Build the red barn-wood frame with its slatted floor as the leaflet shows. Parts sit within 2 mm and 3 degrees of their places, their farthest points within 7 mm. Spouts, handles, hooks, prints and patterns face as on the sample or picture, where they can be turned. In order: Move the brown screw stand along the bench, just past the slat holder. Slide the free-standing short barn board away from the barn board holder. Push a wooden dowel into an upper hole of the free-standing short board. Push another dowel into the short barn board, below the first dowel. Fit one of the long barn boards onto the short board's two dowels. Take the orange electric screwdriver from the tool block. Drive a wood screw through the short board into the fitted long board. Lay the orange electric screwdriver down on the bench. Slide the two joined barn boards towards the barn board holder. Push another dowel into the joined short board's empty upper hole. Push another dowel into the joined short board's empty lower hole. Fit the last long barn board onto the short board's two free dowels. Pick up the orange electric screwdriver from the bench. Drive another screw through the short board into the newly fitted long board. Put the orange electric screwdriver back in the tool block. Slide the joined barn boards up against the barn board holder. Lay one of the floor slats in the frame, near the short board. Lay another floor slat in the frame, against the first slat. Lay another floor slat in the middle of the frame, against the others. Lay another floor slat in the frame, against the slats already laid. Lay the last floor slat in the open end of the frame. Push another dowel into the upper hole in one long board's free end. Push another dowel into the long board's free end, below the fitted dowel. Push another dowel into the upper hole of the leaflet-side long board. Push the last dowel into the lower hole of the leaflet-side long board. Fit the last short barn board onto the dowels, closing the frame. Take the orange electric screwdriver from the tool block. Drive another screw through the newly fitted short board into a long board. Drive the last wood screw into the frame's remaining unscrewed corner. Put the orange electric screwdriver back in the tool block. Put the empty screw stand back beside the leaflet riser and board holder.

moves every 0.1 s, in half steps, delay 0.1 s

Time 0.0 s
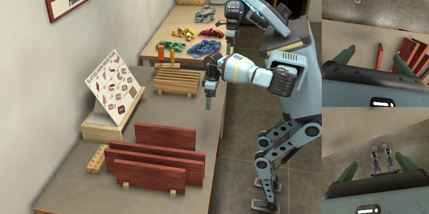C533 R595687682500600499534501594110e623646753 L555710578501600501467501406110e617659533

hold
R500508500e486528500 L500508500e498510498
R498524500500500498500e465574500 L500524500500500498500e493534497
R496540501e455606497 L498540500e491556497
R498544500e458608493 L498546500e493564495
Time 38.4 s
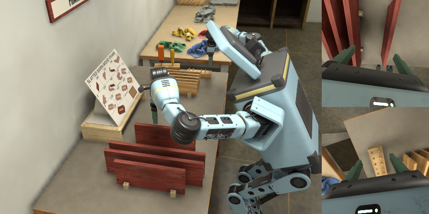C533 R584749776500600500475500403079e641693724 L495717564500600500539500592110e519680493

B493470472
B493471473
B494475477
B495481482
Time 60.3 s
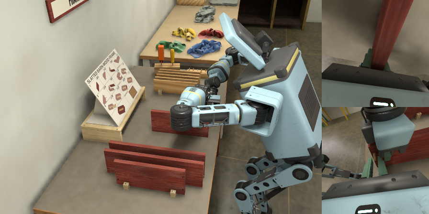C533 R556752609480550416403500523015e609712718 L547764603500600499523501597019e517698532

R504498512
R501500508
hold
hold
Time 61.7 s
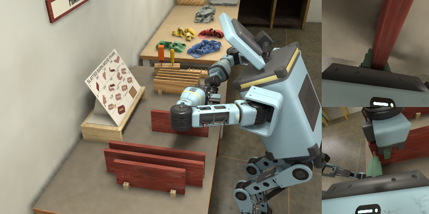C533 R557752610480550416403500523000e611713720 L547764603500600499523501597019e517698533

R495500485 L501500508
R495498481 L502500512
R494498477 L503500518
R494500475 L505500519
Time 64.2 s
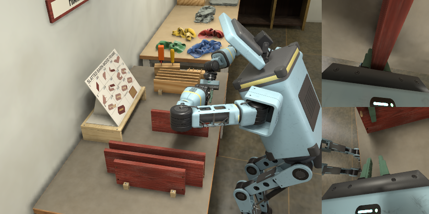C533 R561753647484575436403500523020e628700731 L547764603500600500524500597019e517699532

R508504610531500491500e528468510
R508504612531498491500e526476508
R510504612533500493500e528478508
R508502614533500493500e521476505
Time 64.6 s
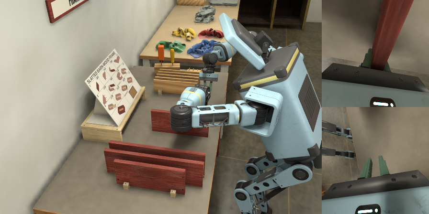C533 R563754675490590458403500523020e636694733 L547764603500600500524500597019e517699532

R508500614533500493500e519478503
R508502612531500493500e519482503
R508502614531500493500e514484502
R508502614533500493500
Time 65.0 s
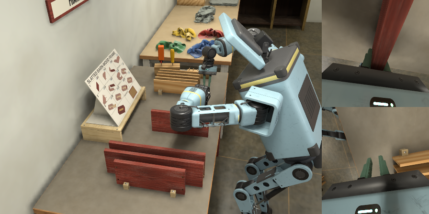C533 R565754700495598480403500523020e640689734 L547764603500600500524500597019e517698532

R508504614533500493500
R508504612533500493500
R510506614533500493500e504492499
R508506612531498493500e500490498
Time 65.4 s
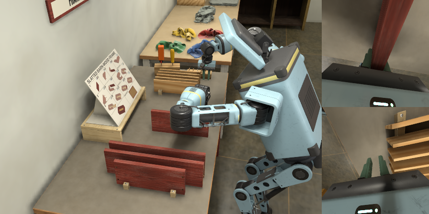C533 R568755725501600505403500523020e642688735 L547764603500600500524500597019e517698532

R508508612531498493500e498494498
R508510610532500495500
R508514610534500495500
R507514608531500493500
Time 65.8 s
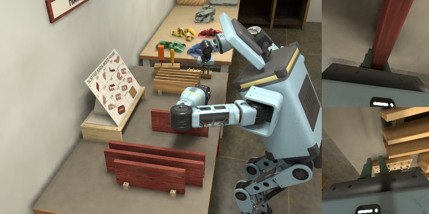C533 R570757750506596528403500523020e642687734 L547764603500600500524500597019e517698532

R506510598527500494500
R505508580524498496500e488506498
R503506556518498497500e489502498
R502502534512500498500e493498497
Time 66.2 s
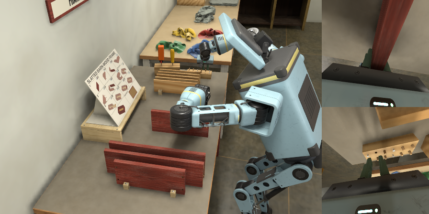C533 R572759770511588545403500523020e640689734 L547764603500600499524501597019e517699532

R500502514e496500499
hold
hold
hold
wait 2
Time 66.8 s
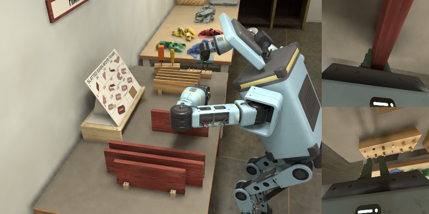C533 R572759773512587548403500523020e639689734 L547764603500600500524500597019e517699532

R498502500
hold
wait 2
R501502504
R501506508
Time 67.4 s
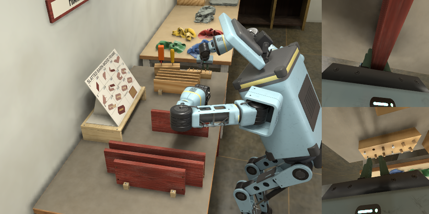C533 R572759773512587548403500523020e638689734 L547764603500600500524500597019e517699532

R505514517
R506520525
R507524529
R506524525
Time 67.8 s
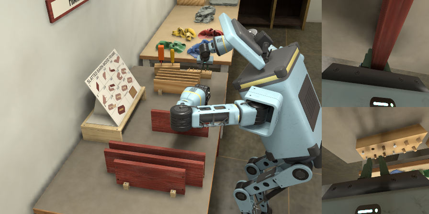C533 R573763778512587548403500523020e638691734 L547764603500600500524500597019e517699532

R505522517
R501520508
R498514502
R500508500
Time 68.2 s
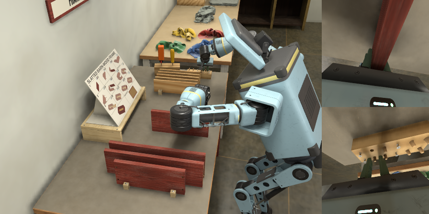C533 R574768781512587548403500523020e638694734 L547764603500600500524500597019e517699532

hold
hold
R502504500500500500480
hold
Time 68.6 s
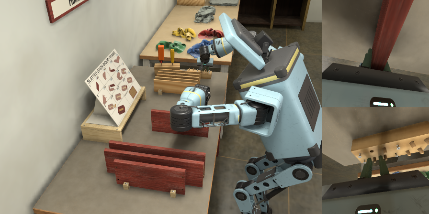C533 R574768781511587549403500523020e637694734 L547764603500600499523501597019e517699532

hold
hold
hold
hold
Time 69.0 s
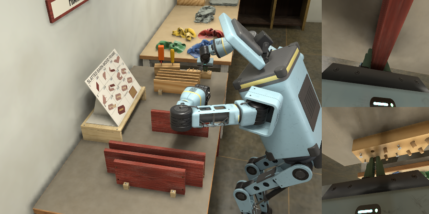C533 R574768781511587549403500523006e638694734 L547764603500600499523501597019e517699532

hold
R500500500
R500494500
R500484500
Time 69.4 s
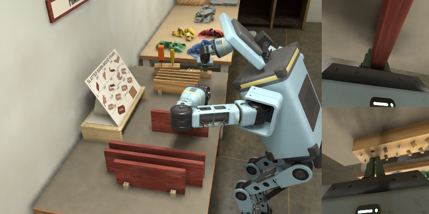C533 R574768781511587549403500523006e638694734 L547764603500600499523501597019e517698532

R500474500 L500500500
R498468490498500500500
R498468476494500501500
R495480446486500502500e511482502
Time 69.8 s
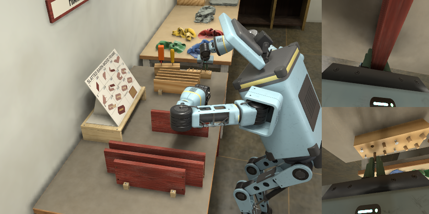C533 R574762779511587548403500523007e639692734 L547764603500600499523501597019e517699532

R492494416479500506500e512484502 Le500498498
R491500396473502506500e512490502
R492506388468502505500e511498502
R490502386469500507500e511500502
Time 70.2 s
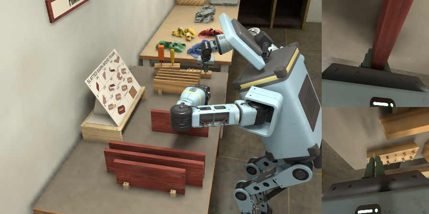C533 R572760760507594532403500523006e642689735 L547764603500600499523501597019e517698532

R489504384469500507500e511502502
R489504384469500507500e504504501
R489502384469500507500e498504500
R489504384468500505500e498506500
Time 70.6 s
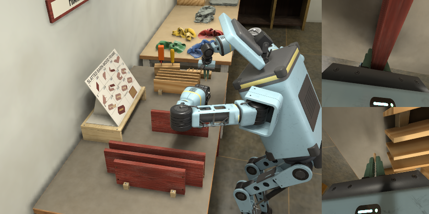C533 R569761735502599510403499523006e644689735 L547764603500600499523501597019e517698532

R489502384467500507500e494512501
R489502384469500507500e494510501
R489502384469500507500e492512499
R488500387469500507500e488512498
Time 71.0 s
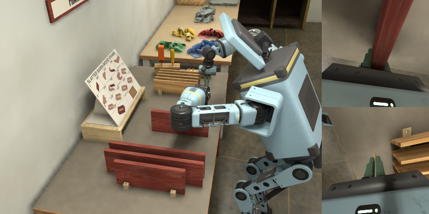C533 R567761710497599487403500523006e643691735 L547764603500600499523501597019e517698532

R490500386469500507500
R490498386469500507500
R489500384469500507500
R490498386469500507500e472518492
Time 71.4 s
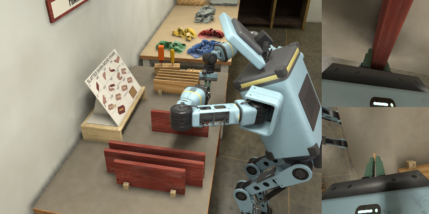C533 R565761685492593465403500523006e639694734 L547764603500600499523501597019e517698532

R490496386469500507500e472518492
R490496386469500507500e470524491
R490496388469500507500e466528487
R490496388469500507500e465532485
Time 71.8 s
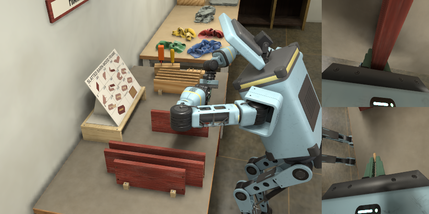C533 R562761659487582445403500523006e633699733 L547764603500600499523501597019e517698532

R490496388469500507500e460540480
R490498390471500507500e460542478
R490506390469500507500e457548475
R489514394469502509500
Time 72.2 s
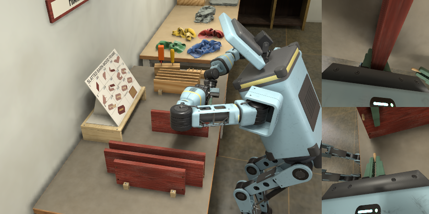C533 R560760635484567427403501523006e624707729 L547764603500600499523501597019e517698532

R491522404473502508500
R493520430481500505500
R495514458487500504500
R499508480
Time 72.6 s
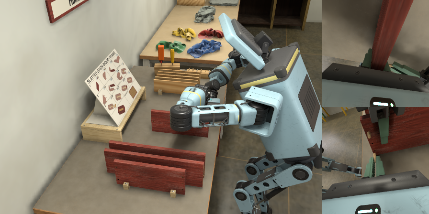C533 R558764616481552417403500523006e616719722 L547764603500600499523501597019e517698532

R499504494498500500500
R500500500
hold
hold
hold
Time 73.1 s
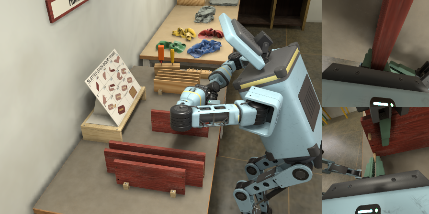C533 R558765615480550416403500523006e616722721 L547764603500600499523501597019e517698532

hold
R500500502
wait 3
R500504498
R499510494
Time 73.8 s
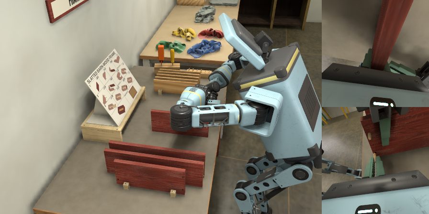C533 R558765615480550416403500523006e616722721 L547764603500600499523501597019e517698532

R498516490
R498522486e486504488
R497524484e486504486
R495522485e488508486
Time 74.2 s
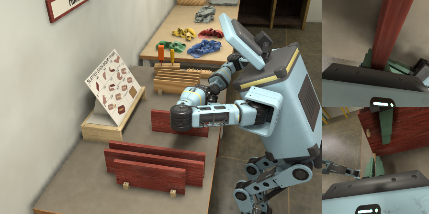C533 R557768613480550416403500523006e614723719 L547764603500600499523501597019e517698532

R496518488500502500500e490508489
R499512492e495506495
R499504496
R500500498
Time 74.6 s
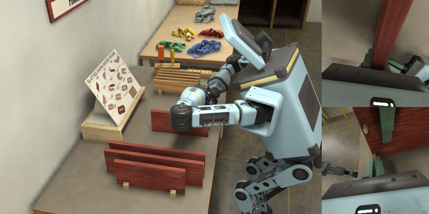C533 R557772610480550416403500524006e612725717 L547764603500600499523501597019e517698532

R499500496
R499500494
R497500492
R496500490
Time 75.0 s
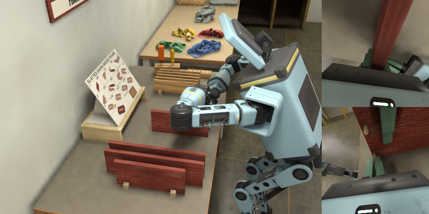C533 R556772609480550416403500524006e611725716 L547764603500600499523501597019e517698532

R498500490
R499500492
hold
R499500496
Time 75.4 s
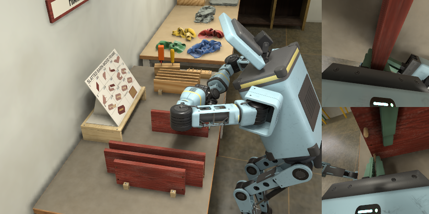C533 R556772608480550416403500524006e610724715 L547764603500600499523501597019e517698532

hold
hold
R499502494
R498502490
R498502490
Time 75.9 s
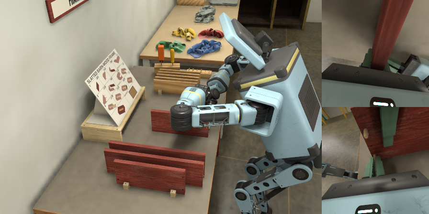C533 R556772607480550416403500524006e609724715 L547764603500600499523501597019e517698532

R498502490
R499502494
R500502498500500500510
R500502498500500500509
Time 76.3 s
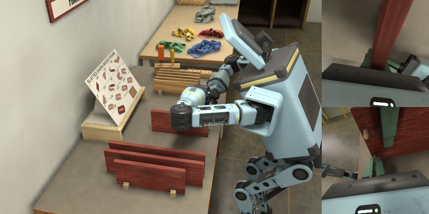C533 R556772607479550416403500524006e609724715 L547764603500600499524501597019e517698533

hold
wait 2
R500498502
R501498506
R502498512
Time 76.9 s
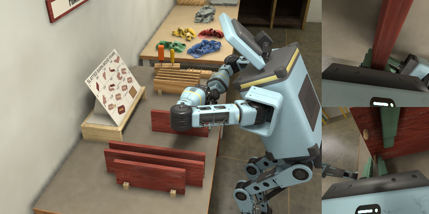C533 R556772606480550416403500524015e609724715 L547764603500600499523501597019e517698532

R505496515
R505496517
R505498515
R502498512
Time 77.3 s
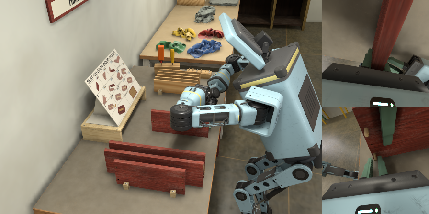C533 R556771609479550416403500524015e611724717 L547764603500600499523501597019e517698533

R501498508
hold
hold
R500500500500500500485
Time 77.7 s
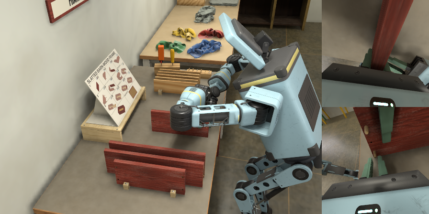C533 R557771611479550416403500524015e613725718 L547764603500600499523501597019e517698532

hold
hold
hold
hold
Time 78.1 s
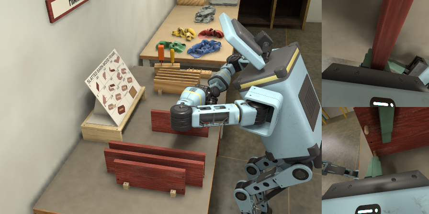C533 R557771611479550416403500524000e613725718 L547764603500600499523501597019e517698532

R500500498
R499500496
R499500492 L500500502
R496500490 L501500504502500500500
R496500487 L501500506504500499500
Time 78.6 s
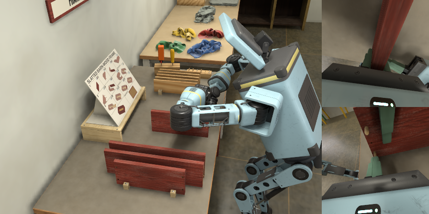C533 R557771610479550416403500524000e612725717 L547764603500600499523501597019e517698533

R495500485 L501500508
R495500481e482492489 L502500514508500499500
R494500477 L505500517510500498500
R494500475 L506500521512500496500
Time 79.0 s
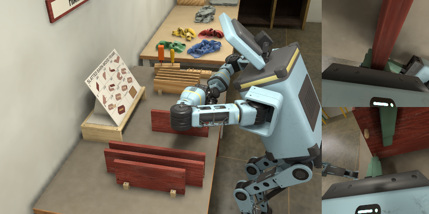C533 R556771609480551416403500524000e610723716 L547764603500600498523502597019e516698533

R494500475 L506500523513500496500
R494500475 L506500525515498495500
R494500473 L506500525
L506500525517496495500
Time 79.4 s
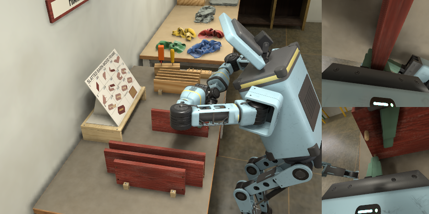C533 R556771608480552417403500524000e609722715 L547764603499600497525503597019e516698534

hold
hold
R494500477 L506500523
R497500484 L505500517515496495500
R499500496 L504500512512496496500
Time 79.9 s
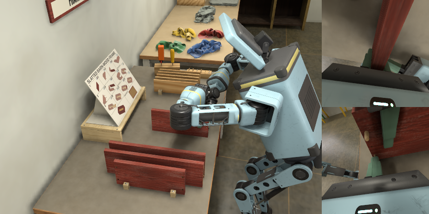C533 R556771608480552417403500524000e609722715 L547764603499600497525503597019e516698534

R504500512 L503500504508496497500
R509500531 L502500500504496499500
R512498551500500500500 L499500494500498500531
R515492570504500499500e553492540 L499500494
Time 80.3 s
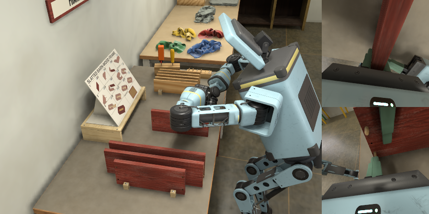C533 R557771613480551416403500524000e613725718 L547764604500600501524499597019e517699532

R520488584506500499500e560482543 L499498496
R522484598506500499500e570480545 L500490500498500500500
R523484604508500497500e576480542 L502476500
R525482605508500497500e575478536 L502452500
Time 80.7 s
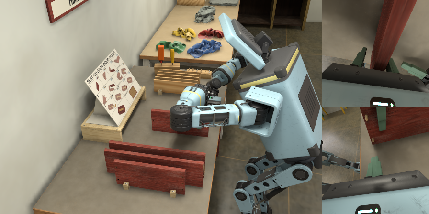C533 R562768632480554419403500524000e626722727 L547762603500600499523500597050e517698532

R525482603508498499500e574474533 L500430500
R523484604508498499500e569476525 L497416496500500500500
R523484604508500499500e566476520 L490410489
R523484604510500496500e561476516 L471424468501500504500
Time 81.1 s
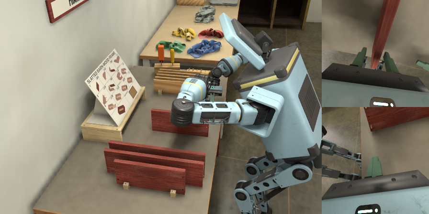C533 R567764656481559422403500524000e643716734 L546746602500600500523500597050e517691531

R523484604510500496500e555478511 L451444447502500510500
R523482604508500499500e550478508 L438468431502500512500
R523484604508500499500 L433488426502500512500
R523484606510500496500 L429498422502500510500
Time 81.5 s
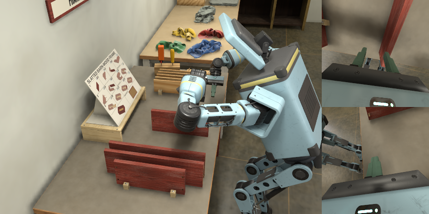C533 R573760678482564426403500524000e656711737 L535736590493600501523500597050e522686517

R523482606510500496500 L426500421502500512500
R523482606508500497500 L428500420502500512500
R523484604508500497500e520482501 L431500422502500512500
R523484604508500499500e516480501 L429500422502500512500
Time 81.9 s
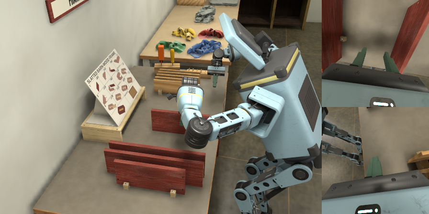C533 R579756702483569430403500524000e664708737 L519735573485599504524500597050e531692497

R523484606510498498500 L429500422502500512500
R523484604510498496500 L431500424502500512500
R523482604508500497500 L429502422502500512500
R521486594508500499500 L428504420502500512500
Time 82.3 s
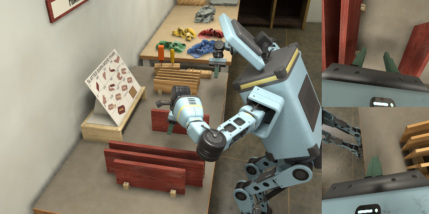C533 R584752725484574434403500523000e666705737 L503735557477597506524500597050e542696484

R517488578508500499500 L431502422502498512500
R511492555 L438502431502498512500
R505496534504500497500e490490500 L448502444502500510500
R503500516 L463502461
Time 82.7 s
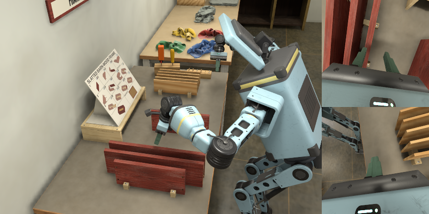C533 R588749740485576437403500523000e664705738 L489736541469595508523500597050e551699476

L480502477501500504500
R500502500500500500500 L492500491
L498498498
hold
